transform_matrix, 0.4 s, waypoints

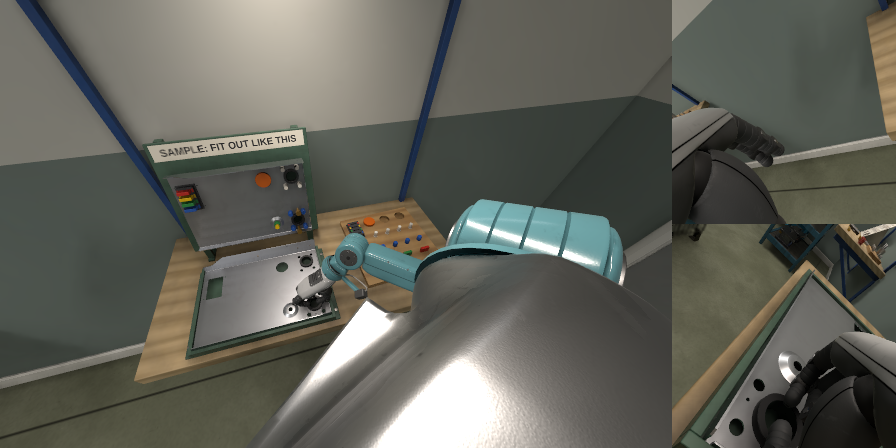R 311 -234 21, 0 0 -100, 61 79 1, 6, tips 17 33 104, 18 64 105, 6 43 72. L 362 303 254, 0 0 -100, -100 0 0, 96, tips 15 12 123, 21 -106 124, 4 -106 125. Base. Head -50 46. Camera 85 -60 633, 45 -53 -72, -76 -65 0
right matrix: -0.790 0.613 0.004 0.311 0.613 0.790 0.004 -0.234 0.000 0.006 -1.000 0.021; gripper: 0.006; thumb: 0.017 0.033 0.104; index: 0.018 0.064 0.105; middle: 0.006 0.043 0.072
left matrix: -0.001 -1.000 -0.003 0.362 -1.000 0.001 -0.002 0.303 0.002 0.003 -1.000 0.254; gripper: 0.096; thumb: 0.015 0.012 0.123; index: 0.021 -0.106 0.124; middle: 0.004 -0.106 0.125
base: 0.000 0.000 0.000
head: -0.869 0.804

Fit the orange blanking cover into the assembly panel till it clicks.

right matrix: -0.754 0.657 -0.002 0.315 0.657 0.754 0.000 -0.269 0.002 -0.001 -1.000 0.059; gripper: 0.030; thumb: 0.015 0.016 0.107; index: 0.016 0.078 0.108; middle: 0.006 0.043 0.075
left matrix: -0.001 -1.000 -0.003 0.362 -1.000 0.001 -0.001 0.302 0.001 0.003 -1.000 0.255
